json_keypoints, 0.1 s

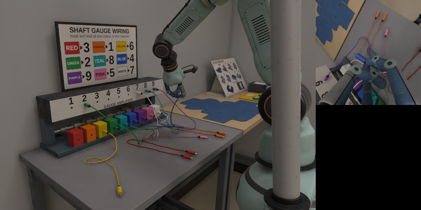R 410 -117 1046, 2 -51 -86, -8 86 -51, 13, tips 0 27 100, 6 -2 141, -10 0 143. Base. Camera -174 737 1295, 62 -74 -27, -77 -64 1
{"arm": {"points": [407.5, -56.4, 1149.3, 411.3, -131.4, 1054.3, 408.6, -103.5, 1037.7], "thumb": [0.0, 27.2, 100.1], "index": [5.8, -1.6, 140.8], "middle": [-9.7, 0.5, 143.2]}, "base": [0.0, 0.0, 0.000]}

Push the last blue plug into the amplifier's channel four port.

{"arm": {"points": [417.1, -17.5, 1158.0, 434.9, -88.6, 1061.9, 424.8, -65.8, 1047.5], "thumb": [0.0, 27.3, 100.1], "index": [-6.2, -1.9, 133.9], "middle": [4.2, -0.9, 135.4]}}
